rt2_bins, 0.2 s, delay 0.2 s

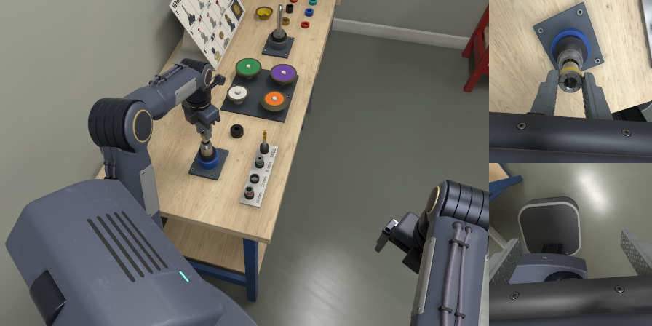R 401 -194 327, 0 0 -100, 0 -100 0, 110. L 437 449 159, 0 0 -100, 0 -100 0, 26. Base. Camera 15 -172 1030, 40 42 -81, 71 -71 -3

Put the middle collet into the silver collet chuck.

0 128 128 128 128 128 128 0 128 128 127 128 128 128 215 128 128 128
